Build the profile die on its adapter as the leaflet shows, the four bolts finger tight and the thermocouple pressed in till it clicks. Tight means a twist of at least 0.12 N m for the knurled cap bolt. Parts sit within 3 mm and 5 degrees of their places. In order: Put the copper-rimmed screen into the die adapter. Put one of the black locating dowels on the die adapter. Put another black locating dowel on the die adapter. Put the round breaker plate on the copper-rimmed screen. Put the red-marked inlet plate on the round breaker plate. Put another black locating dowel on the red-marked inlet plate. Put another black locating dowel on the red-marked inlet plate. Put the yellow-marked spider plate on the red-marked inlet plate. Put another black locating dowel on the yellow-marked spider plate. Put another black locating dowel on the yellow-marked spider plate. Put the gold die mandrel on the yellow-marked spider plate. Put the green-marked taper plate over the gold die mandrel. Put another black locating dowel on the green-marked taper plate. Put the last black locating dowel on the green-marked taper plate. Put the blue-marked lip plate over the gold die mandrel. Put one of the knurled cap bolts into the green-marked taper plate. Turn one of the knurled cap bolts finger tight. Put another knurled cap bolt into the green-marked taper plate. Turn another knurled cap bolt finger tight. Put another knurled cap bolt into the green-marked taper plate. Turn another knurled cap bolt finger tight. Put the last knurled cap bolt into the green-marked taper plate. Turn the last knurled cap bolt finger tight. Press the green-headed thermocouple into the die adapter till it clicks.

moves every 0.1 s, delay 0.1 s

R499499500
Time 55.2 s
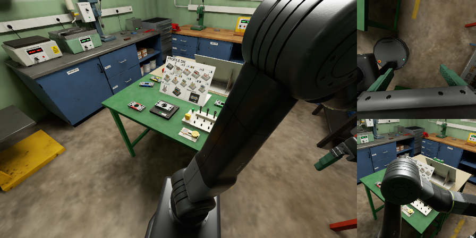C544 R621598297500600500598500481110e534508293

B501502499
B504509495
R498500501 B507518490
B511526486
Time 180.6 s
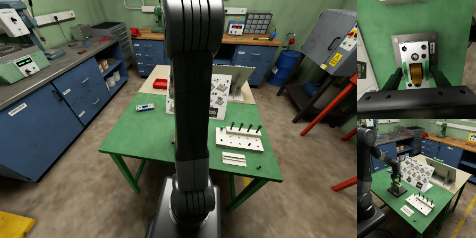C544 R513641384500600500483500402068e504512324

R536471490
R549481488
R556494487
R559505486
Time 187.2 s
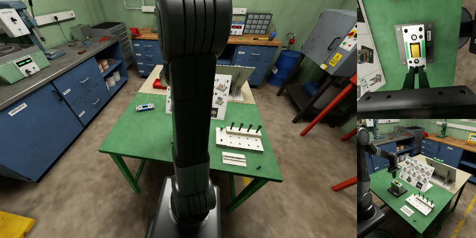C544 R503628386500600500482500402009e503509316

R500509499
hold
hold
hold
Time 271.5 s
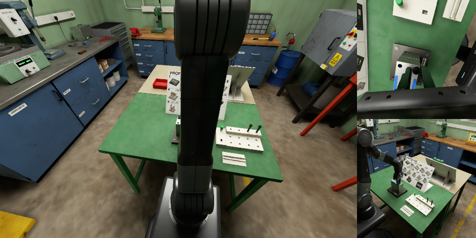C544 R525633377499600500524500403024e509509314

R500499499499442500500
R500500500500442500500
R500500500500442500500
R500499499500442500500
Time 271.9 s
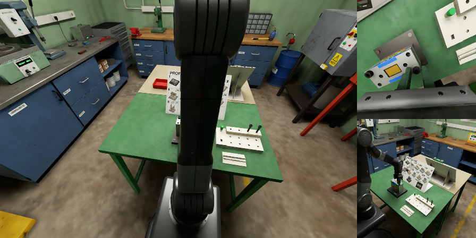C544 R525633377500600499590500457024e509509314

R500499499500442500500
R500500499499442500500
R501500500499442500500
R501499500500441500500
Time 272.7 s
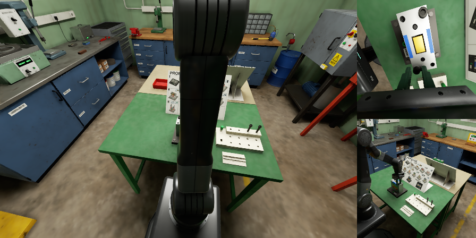C544 R525633377502600500523500597024e509508314

R500500499500442500500
R500499499500442500500
R500499500500442500500
R500500500500442500500
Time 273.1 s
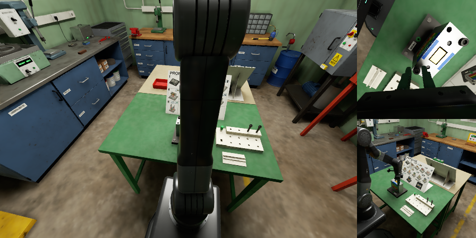C544 R525633377501600501439500579024e509508313

R500500500500455500500
R500499499500478500500
hold
hold
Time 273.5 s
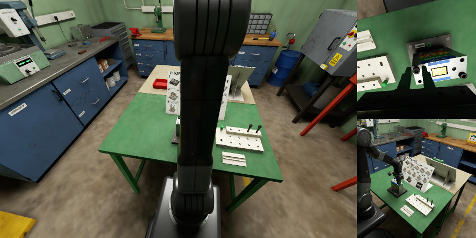C544 R525632377500600502404500528024e509508313

hold
R500500500500500500488
hold
hold
hold
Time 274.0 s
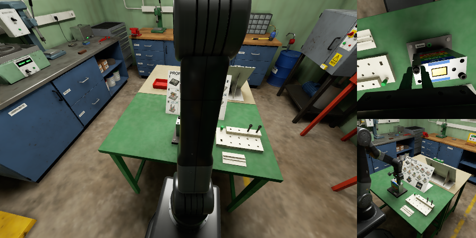C544 R525632377500600502404500528016e509508313

R500500499500514500500
R500500499500537500500
R500500499500553500500
R500500499500558500500
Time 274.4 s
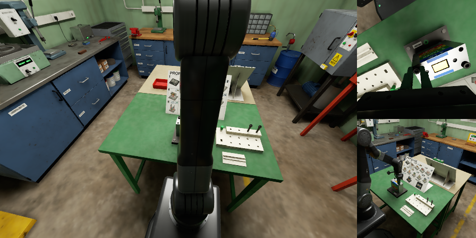C544 R525633377501600501420500560016e509508313

R500500499500558500500
R500500499500558500500
R500500499501558500500
R500500499500558500500
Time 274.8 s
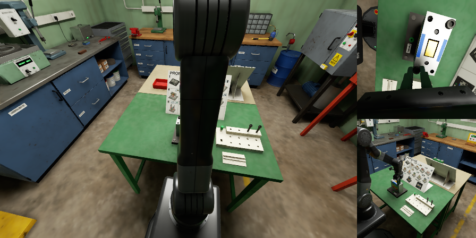C544 R525633377501600500496500600016e509508313

R500500499500558500500
R500500499500559500500
R500500499500559500500
R500500499500558500500
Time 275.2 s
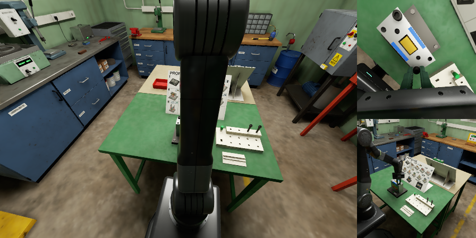C544 R525633377501600499568500574016e509509314

R500500499500558500500
R500500499500558499500
R500500499500558499500
R500500499500559500500
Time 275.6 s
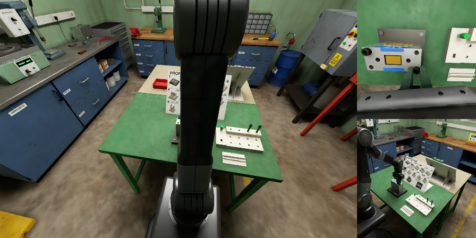C544 R525633377500600498599500483016e509509314

R500500499501559500500
R500500499501558500500
R500500499500558500500
R500500499500558500500
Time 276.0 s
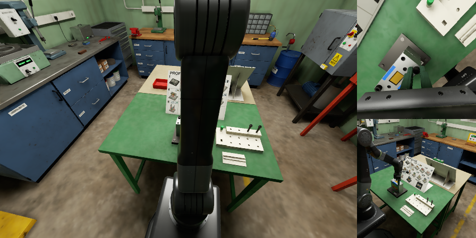C544 R525633377499600499558500419016e509509314

R500500499500558500500
R500500499500558500500
R500500499500559500500
R500500499500559500500
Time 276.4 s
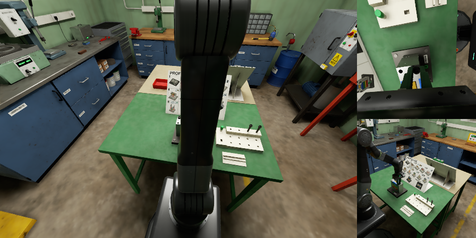C544 R525633377498600500463500407016e510508314

R500500499500558500500
R500500499500558500500
R500500499500545500500
R500500499500521499500
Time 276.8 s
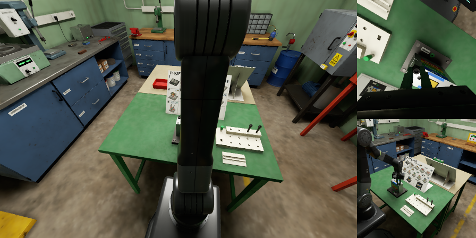C544 R525633377499600501405499467016e509508313

R500500499500505499500
R500500499500501500500
hold
hold
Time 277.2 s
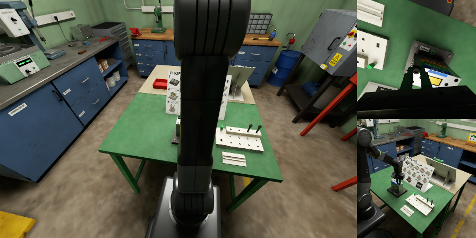C544 R525633377500600501402500478016e509508313

R500500499500500500515
R500500499500500500508
hold
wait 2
R500499500
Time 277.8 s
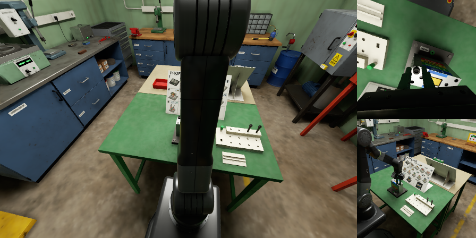C544 R525633377500600501402500478024e509508313

R500499500500486500500
R500499499500463500500
R500500499500447500500
R500500499500442500500
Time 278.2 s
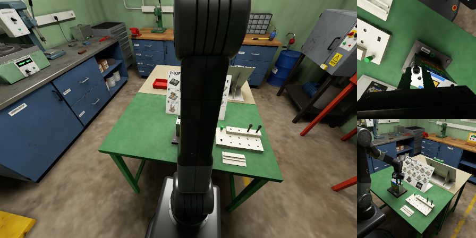C544 R525633377499600501412500453024e509508313

R500500500500442500500
R500499500499442500500
R500499499499442500500
R500500499500442500500
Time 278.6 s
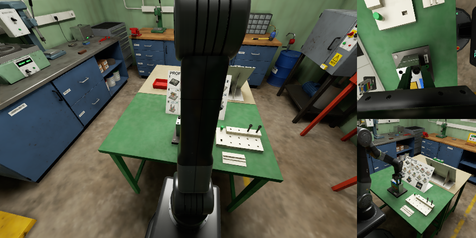C544 R525633377499600500480500402024e509509314

R500500499500442501500
R500500499499441500500
R500499499500441500500
R500499499500442500500
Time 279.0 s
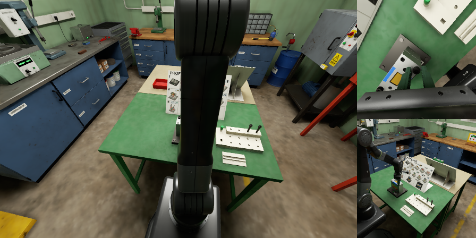C544 R525633377499600499563500423024e509509314

R501500499500442500500
R500500499500442500500
R500500500500442500500
R500499500500442500500
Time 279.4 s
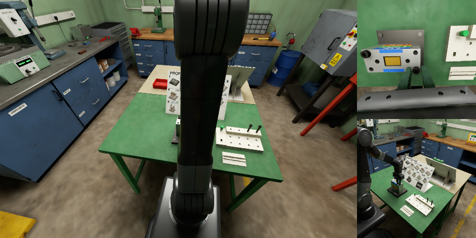C544 R525633377500600499600500500024e509509314

R500499500499442500500
R500500499500442500500
R501500499500441500500
R501499499500441500500
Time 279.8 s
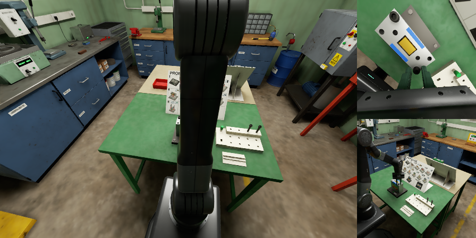C544 R525633377501600499563500578024e509509314

R500499500500442500500
R500500500500442500500
R500500500500442500500
R500500499500442500500
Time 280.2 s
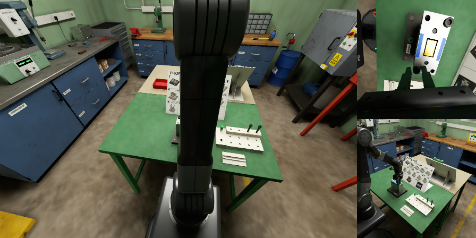C544 R525633377501600500479500598024e509508314

R500500499500442500500
R500499500500442500500
R500499500500455500500
R500500500500478500500
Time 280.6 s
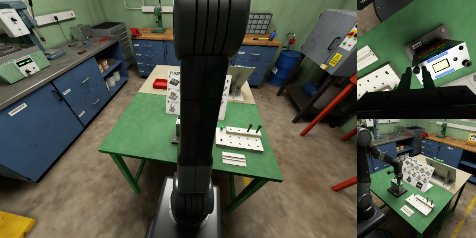C544 R525633377501600501411500546024e509508313

R500500499
hold
hold
hold
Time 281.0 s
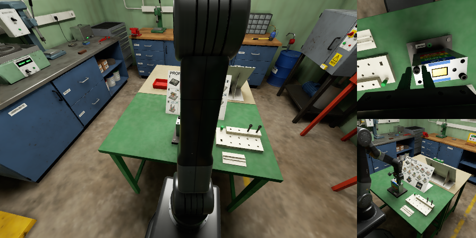C544 R525633377500600501404500528024e509508313

R500500500500500500489
hold
hold
hold
hold
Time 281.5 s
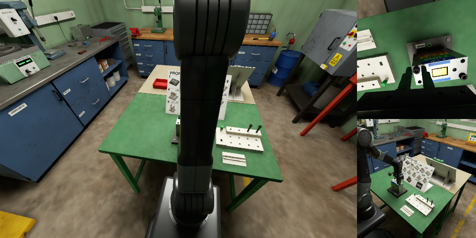C544 R525633377500600501404500528016e509508313

hold
R500499499500504500500
R500499499501525500500
R500499499501547500500
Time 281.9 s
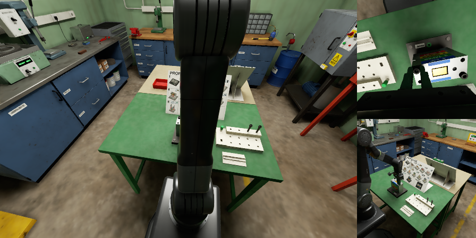C544 R525633377501600501406500535016e509508313

R500499499500556500500
R500499499500558500500
R500499499500558500500
R500499499500558500500
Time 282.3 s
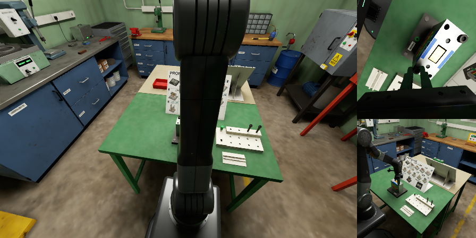C544 R525633377501600501464500593016e509508313

R500499499500559500500
R500499499500559500500
R500499499501558500500
R500499499501558500500
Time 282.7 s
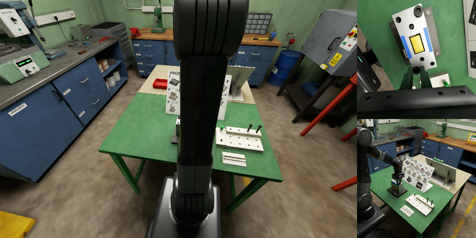C544 R525633377501600499550500587016e509509314

R500500499500558500500
R500500499500558500500
R500500499500559500500
R500500499500559500500
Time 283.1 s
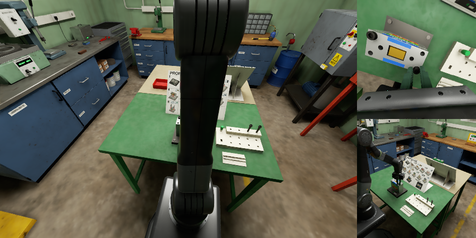C544 R525633377500600499599500516016e509509314

R500500499500558500500
R500500499500558500500
R500500499500558500500
R500500499500558499500
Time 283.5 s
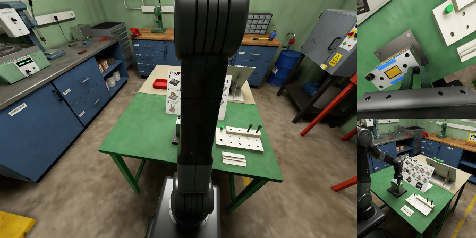C544 R525633377499600499575500434016e509509315

R500500499500558499500
R500500499500558500500
R500500499501559500500
R500500499501559500500
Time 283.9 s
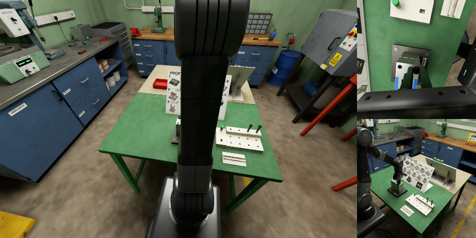C544 R525633377498600500496500400016e509509314

R500500499500558500500
R500500499500558500500
R500500499500558500500
R500500499500554500500
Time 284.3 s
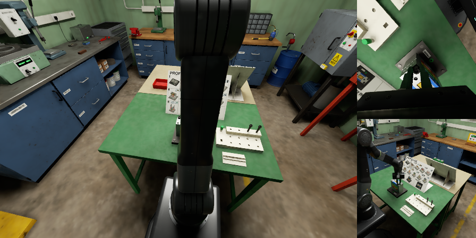C544 R525633377499600501420500440016e509508314

R500499499500534500500
R500499499500512500500
hold
hold
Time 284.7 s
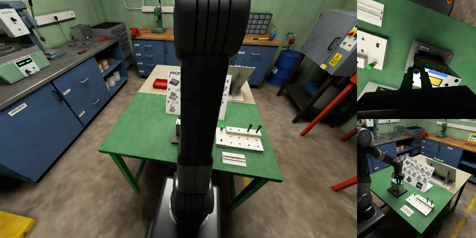C544 R525633377499600501403500478016e509508313

R500499499500500500515
R500499499500500500508
hold
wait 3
R500500500500487500500
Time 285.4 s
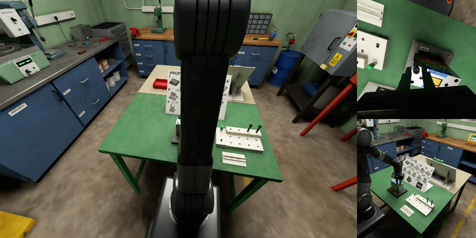C544 R525633377499600501403500478024e509508314

R500500499500463500500
R500500499500447500500
R500500499500442500500
R500500500500442500500
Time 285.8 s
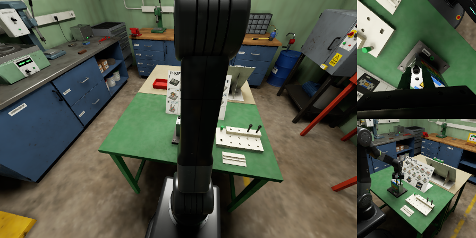C544 R525633377499600501417500444024e509508314

R500499500500442500500
R500499499500442500500
R500500499500442500500
R500500499499441500500
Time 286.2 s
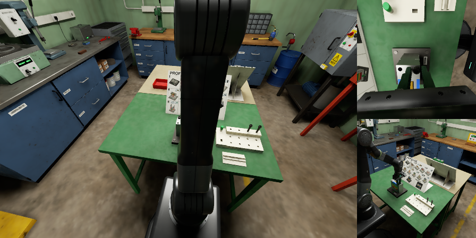C544 R525633377499600500491500400024e509509314

R500499499499441500500
R500499499500442500500
R500500499500442500500
R500500499500442500500
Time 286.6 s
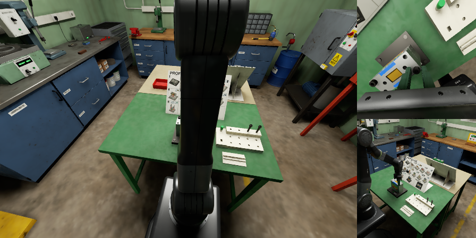C544 R525633377499600499579500439024e509509314

R500500499500442500500
R501499499500442500500
R501499500499442500500
R500500500499442500500
